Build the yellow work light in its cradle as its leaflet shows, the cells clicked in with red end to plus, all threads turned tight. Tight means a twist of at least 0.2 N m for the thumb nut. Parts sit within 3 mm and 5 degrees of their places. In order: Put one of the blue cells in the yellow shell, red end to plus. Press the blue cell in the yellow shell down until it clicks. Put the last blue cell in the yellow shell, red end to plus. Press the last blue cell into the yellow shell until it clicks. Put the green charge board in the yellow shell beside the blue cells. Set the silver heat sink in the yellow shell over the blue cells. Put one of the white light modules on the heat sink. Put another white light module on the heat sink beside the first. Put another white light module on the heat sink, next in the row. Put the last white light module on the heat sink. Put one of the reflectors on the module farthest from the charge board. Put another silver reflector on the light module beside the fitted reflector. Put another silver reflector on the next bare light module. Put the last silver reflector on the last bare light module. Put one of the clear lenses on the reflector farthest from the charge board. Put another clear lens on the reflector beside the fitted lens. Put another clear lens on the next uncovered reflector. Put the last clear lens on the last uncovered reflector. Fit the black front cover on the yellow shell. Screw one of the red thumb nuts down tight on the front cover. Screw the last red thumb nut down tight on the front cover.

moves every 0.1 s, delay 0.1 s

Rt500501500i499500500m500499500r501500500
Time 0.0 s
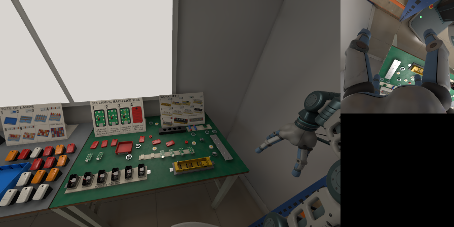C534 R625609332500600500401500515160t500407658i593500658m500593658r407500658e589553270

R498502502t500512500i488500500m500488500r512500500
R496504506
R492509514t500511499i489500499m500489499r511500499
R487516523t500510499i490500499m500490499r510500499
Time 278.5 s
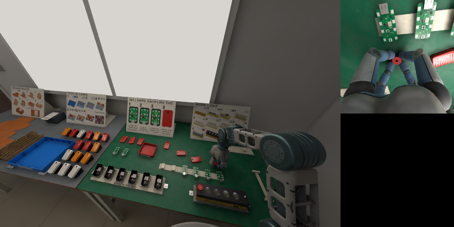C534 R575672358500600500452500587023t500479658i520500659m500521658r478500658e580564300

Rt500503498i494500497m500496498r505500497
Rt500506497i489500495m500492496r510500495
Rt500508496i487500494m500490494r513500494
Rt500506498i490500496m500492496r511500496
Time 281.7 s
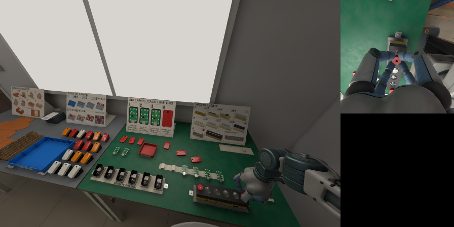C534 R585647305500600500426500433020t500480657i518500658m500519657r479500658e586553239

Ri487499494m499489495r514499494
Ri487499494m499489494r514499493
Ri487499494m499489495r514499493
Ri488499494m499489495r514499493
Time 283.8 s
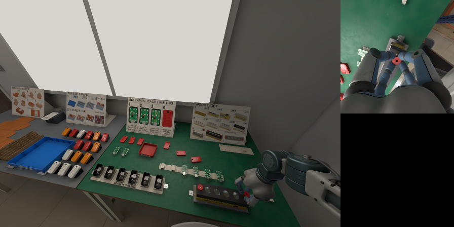C534 R588649305499600500449500414020t500480657i518500658m500519657r479500658e585553240

R501505500i487498494m499489495r514498493
R500505500i487498494m499489495r514498493
R500505500i488498494m499489495r514498493
R500505500i488498494m499489495r514498493
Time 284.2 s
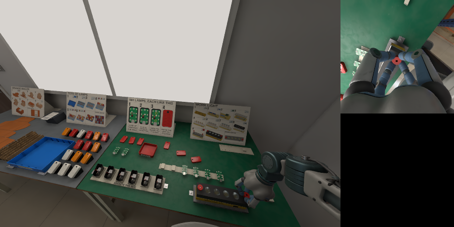C534 R589651305499600500452500412020t500480657i518500658m500519657r479500658e585553240

R500504500i487498494m499489495r514498493
R500504500i487498494m499489495r514498494
Ri487498494m499489495r514498494
Rt500507497i488498494m499489495r514498493
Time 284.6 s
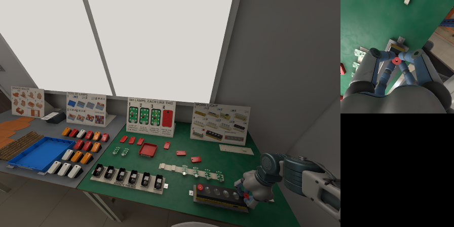C534 R589653305499600500452500412020t500480657i518500658m500519657r479500658e585553241

Ri488498494m499489495r514498493
Ri488498494m499489495r514498493
Ri488498494m499489495r514498493
R500501500500512500500i488498494m499489495r514498493
R499501500500533500500i488498494m499489495r514498493
R499501500500549500500i488498494m499489495r514498493e498498503
R499501500499555500500i488498494m499489495r514498493
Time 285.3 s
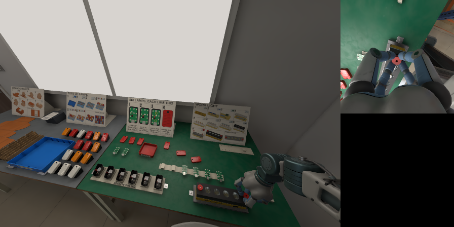C534 R589653305500600501435500424020t500480657i518500658m500519657r480500657e585553241

R499501500500556500500i488498495m499489495r514498494
R500501501500555500500i488498495m499490495r514498494
R499500500500555500500i488498495m499490495r514498494
R499501500500555501500i488498494m499489495r514498493
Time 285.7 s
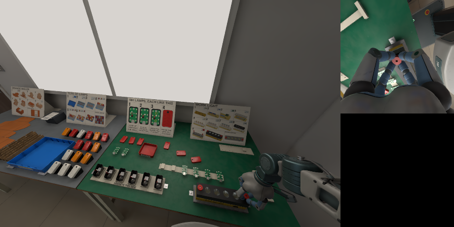C534 R588653305500600500400500495020t500480657i518500658m500519657r479500658e585553242

R500501501500555501500i488498494m499490495r514498493
R500501501500555500500i488498494m499490495r514498493
R500501501500555500500t500508497i488498494m499490495r514498493
R500501501500555500500i488498494m499490495r514498493
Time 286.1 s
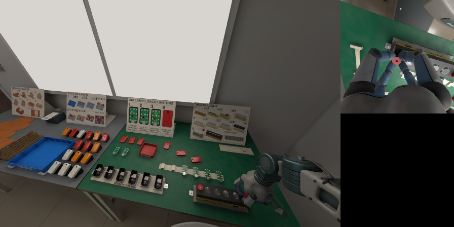C534 R588653305500600500428500569020t500480657i518500658m500519657r479500657e585552242

R500501501500555501500i488498494m499490495r514498493
R500501501500555501500i488498494m499490495r514498493
R501501501500555500500i488498494m499490495r514498493
R501501501500555500500i488498494m499490495r514498493e496501501
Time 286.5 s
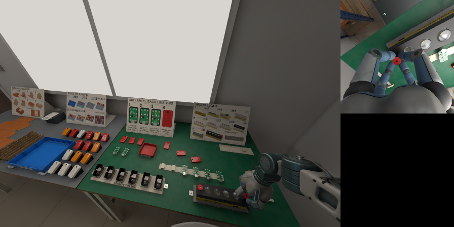C534 R588653305500600500500500600020t500480657i518500658m500519657r479500657e585553242

R501501500500555500500i488498494m499490495r514498493
R501501500500555500500i488498495m499490496r514498494
R501501501500555501500i488498494m499489495r514498493
R501500500501555501500i488498494m499489495r514498493
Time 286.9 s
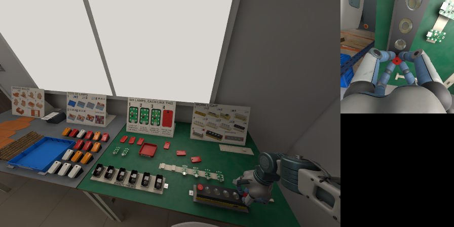C534 R588653306500600500573500569020t500480657i518500658m500519657r480500657e584553243

R501501500501555500500i488498494m499490495r514498493
R501501500500555500500i488498494m499490495r514498493
R501501500500555500500i488498494m499490495r514498493
R501501499500555500500i488498494m499490495r514498493e495501500
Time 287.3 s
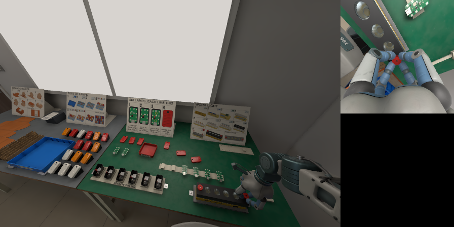C534 R589653306500600500600500495020t500480657i518500658m500519657r479500657e584553243

R500501499500555500500i488498495m499490496r514498494
R500501499500555500500i488498495m499490496r514498494
R500501499500555501500i488498494m499490495r514498493
R500501499500555500500i488498494m499490495r514498493
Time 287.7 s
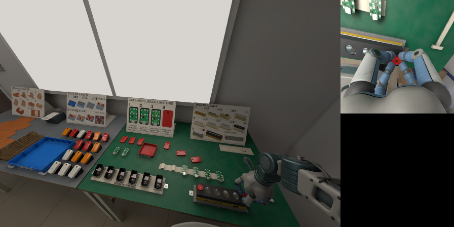C534 R589653305500600500565500424020t500480657i518500658m500519657r479500657e582553243

R500501499500543500500i488498494m499490495r514498493
R500501500500521500500i488498494m499490495r514498493
R500501500500506500500i488498495m499490496r514498494
Ri488498495m499490496r514498494
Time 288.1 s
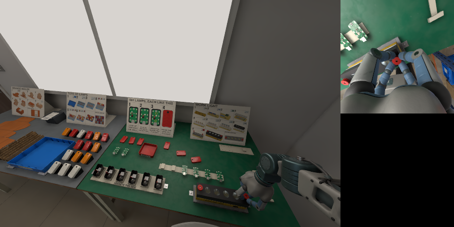C534 R589653305500600500512500401020t500480657i518500658m500519657r480500657e582553242

Ri488498495m499490496r514498494
R500500500t500506497i491498496m499492497r510498495
R500499500t500502499i497499499m500497499r504499499
R499498500500495500500t500499500i501500500m500501500r499500500
R499498501500476500500t500497500i503500500m500503500r497500500
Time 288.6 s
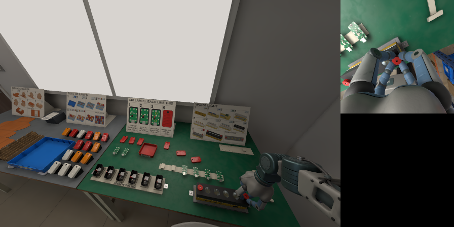C534 R589653305500600500511500401021t500480657i519500658m500520657r479500658e582553242

R499499501500456500500t500495500i505500500m500505500r495500500
R500500500500446500500t500494500i508500499m500506500r494500500
R500500500500444500500t500496500i506500499r497500500e500501500
R500500500500443500500t500499500i503500499
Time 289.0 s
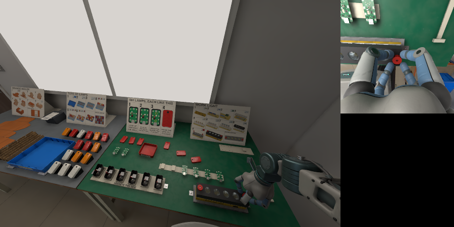C534 R589653305500600500568500427032t500474657i525500658m500525658r474500658e583553242

R500500500500443500500m500501500
R500500500500444500500
R500500500500444500500
R500500500500444500500
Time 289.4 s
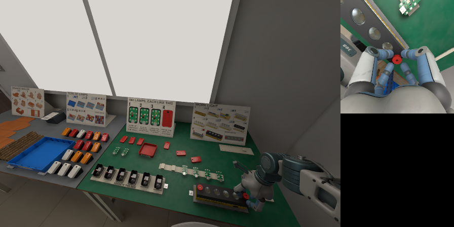C534 R588653305500600500600500501034t500474657i527500657m500527658r473500658e583553242

R500500501500444500500
R500500500500444499500
R500500500500443499500
R500500500500443500500
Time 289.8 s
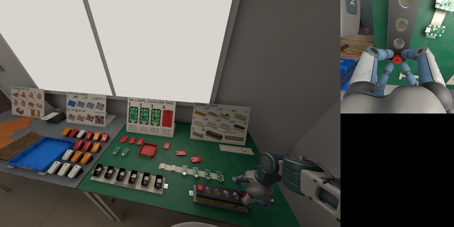C534 R589653305500600500566500575034t500474657i527500657m500527658r473500658e584553242

R500500500500444500500
R500500500500444500500
R500500500500444499500
R500500500500444499500
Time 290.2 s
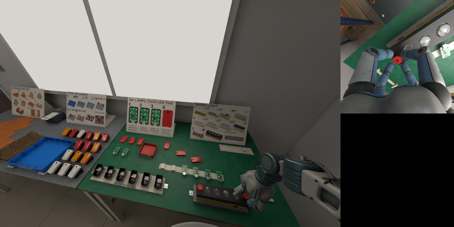C534 R589653305499600501489499599034t500474657i527500657m500527658r473500658e585552242

R500500500500444499500
R500500500499443500500
R500500500499443500500
R500500500500444500500
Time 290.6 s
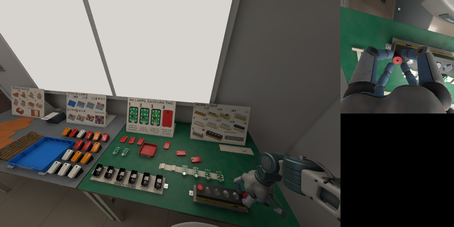C534 R589653305499600500419500558034t500474657i527500657m500527658r473500658e585553242

R499500500501444500500
R500500500501444499500
R500500500500444499500
R500500500500444499500
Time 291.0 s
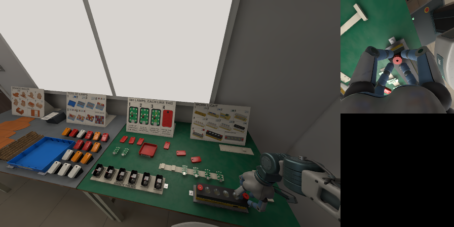C534 R589653305500600500402500480034t500474657i527500657m500527658r473500658e585553242

R500500500500443500500
R500500500500443500500
R500500500500448500500
R500500500500467500500
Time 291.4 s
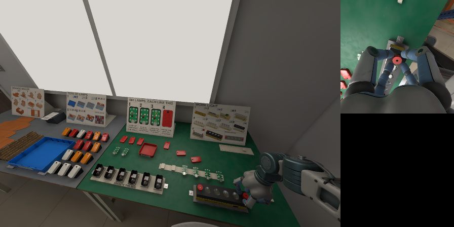C534 R589653305500600500449500414034t500474657i527500657m500527658r473500658e585553242

hold
hold
hold
Rt500505500i496500500m500495500r506500500
hold
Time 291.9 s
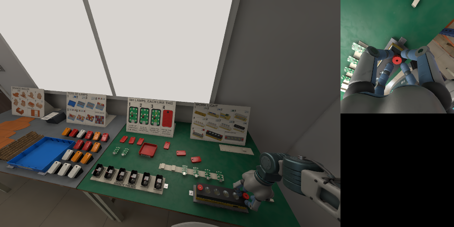C534 R589653305500600500467500406034t500474657i527500657m500527658r473500658e586553242

R500501501t500505500i496500500m500495500r506500500
R500501501500503500500t500505500i496500500m500495500r506500500
R500501500500523500500t500505500i496500500m500495500r506500499
R500500500500544500500t500503500i496500500m500499500r501500499
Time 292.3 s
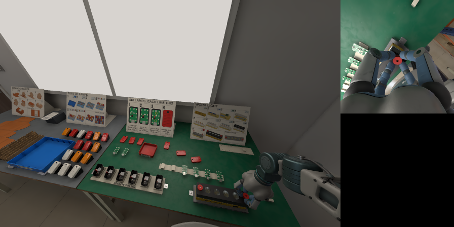C534 R589653305500600500461500408023t500480658i522500657m500521658r480500658e586553242

R500500500500554500500t500501499i499500500m500498499r503500499
R500501500500556500500t500504498i495500498m500493497r508500497
R500500500500557500500t500507496i491500495m500488494r513500494
R500500500499557500500t500509496i488500494m500485493r515500493
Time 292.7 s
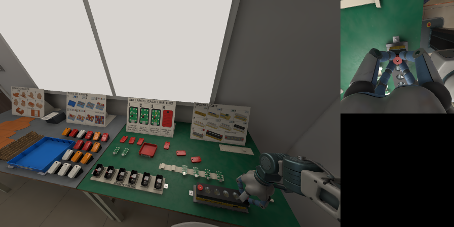C534 R589653305500600501407500462021t500481658i521500658m500521658r481500658e586553242

R500500500499557500500t500509496
R500500500500556500500m500487494
R500500500500556500500r513500494
R500500500500557500500
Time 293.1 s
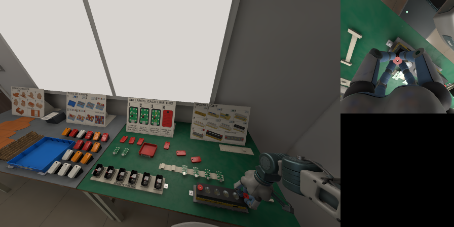C534 R589653305500600500410500543020t500481657i520500657m500520658r481500658e586553242

R500500500500557500500
R500500500500556500500
R500500500500556501500
R500500500500557501500
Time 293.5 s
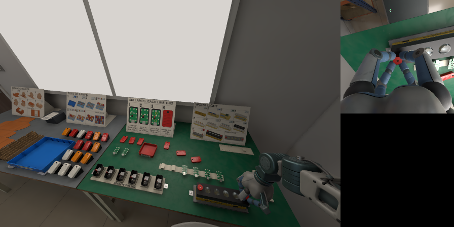C534 R589653305500600500471500596020t500481657i520500657m500520658r481500658e586553242

R500500501500557500500
R500500501500556500500e501496502
R500500500500556500500
R500500500500557500500
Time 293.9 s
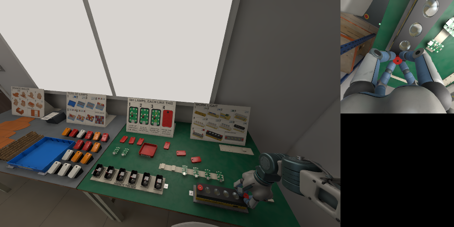C534 R589654305500600500552500586020t500481657i520500657m500520658r481500658e586554242

R500500500500557500500
R500500500500556500500
R500500500501556500500
R500500500500557500500
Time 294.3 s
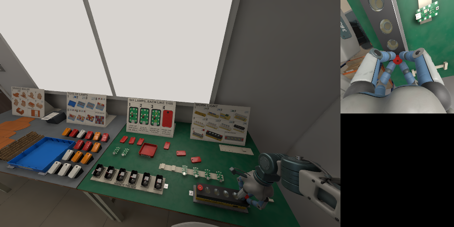C534 R588654305500600500598500519020t500481657i520500657m500520658r481500658e586553243

R501500500500557500500e500498500
R501500500500556500500
R500500500501556500500
R500500500500557500500e486504498
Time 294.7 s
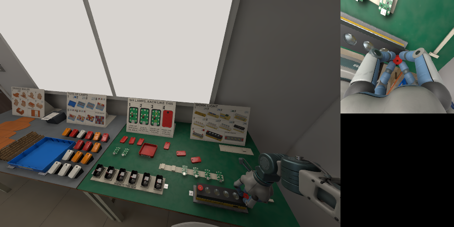C534 R589654305500600500580500440020t500481657i520500657m500520658r481500658e585553243

R500500500500557500500e485504498
R500500500500553500500e487501499
R500500499500533499500e490498500
R500500499500512499500e490498501
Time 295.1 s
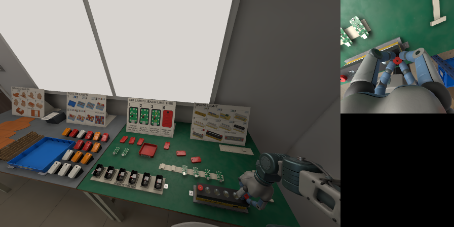C534 R589654306499600500515500401020t500481657i520500657m500520658r481500658e584555242

Re490497501
Rt500506498i492500496m500491496r510500496e490497501
Rt500507497i491500495m500489495r511500495e490497502
Ri490500495
hold
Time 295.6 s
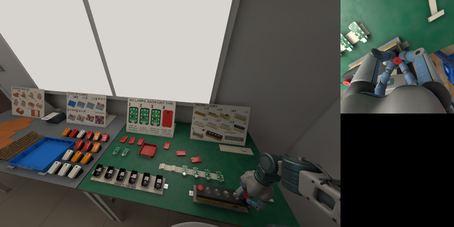C534 R589654305499600500511500401020t500481658i520500657m500520658r481500658e584555242

Rt500504499i495500498m500494498r506500498
R500498500t500500501i500500501m500501500r499500500
R501497500500488500500t500498500i502500500m500502500r498500500e504496501
R501498500500466500500t500496500i504500500m500504500r496500500
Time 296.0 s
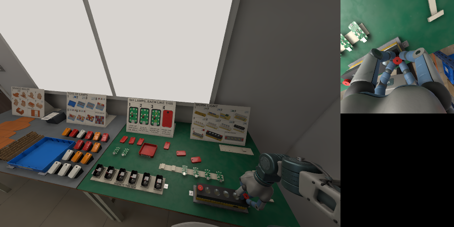C534 R589654305500600500511500401021t500480658i521500657m500521658r480500658e584555241

R500499499500450500500t500493499i507500499m500506499r493500499e503495503
R499500501500444500500t500493499i504500500m500505500r493500499
R500500500500443500500t500496499m500503500r496500499
R500500500500443500500t500499500r499500500
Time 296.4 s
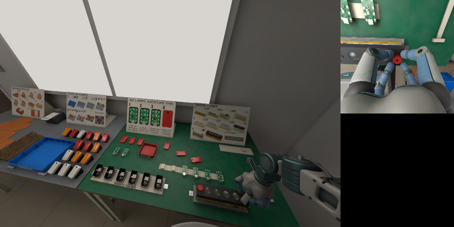C534 R589653305500600500568500426033t500474658i526500657m500526658r474500658e586553243

R500500500500444500500t500501500r501500500
R500500500500444500500
R500500500500444500500
R500500500500444500500
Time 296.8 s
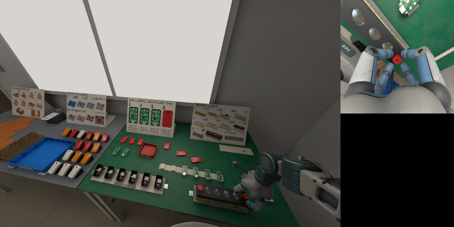C534 R589653305500600500600500501035t500473658i526500657m500527658r473500658e586553242

R500500500500443500500
R500500500500443500500
R500500500500444500500
R500500500500444500500
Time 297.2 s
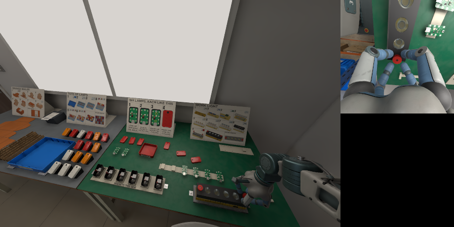C534 R589653305500600500566500575035t500473657i526500657m500527658r473500658e586553242

R500500500500444500500
R500500500500444499500
R500500500500443499500
R500500500500443500500
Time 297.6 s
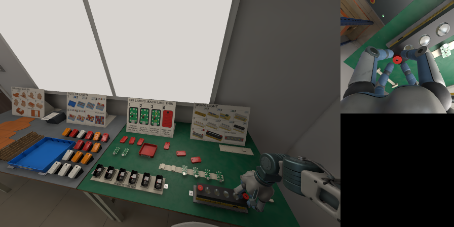C534 R589653305500600501490499599035t500473657i526500657m500527658r473500658e585553242

R500500500499444500500
R500500500500444499500
R499500501500444499500
R500500500500444500500
